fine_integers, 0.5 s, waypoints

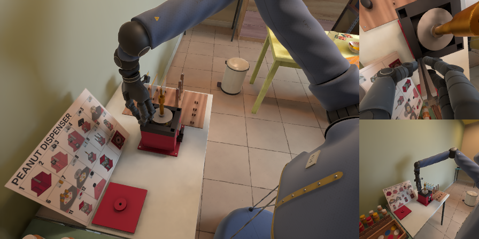R 769 19 186, -10 1 -99, -99 12 10, 3, tips 0 -13 176, 15 18 178, -15 8 177. Base. Camera 402 451 788, 28 -61 -74, -89 -46 5
76870,1926,18560,20319,-22967,-1106,320,0,-1258,17636,1517,1789,17835,-1517,835,17745,0,0,0

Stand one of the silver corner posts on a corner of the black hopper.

76826,1908,21570,20386,-22903,-1115,2622,0,-2748,17607,1517,3112,17817,-1517,2581,17802,-5,-3,1
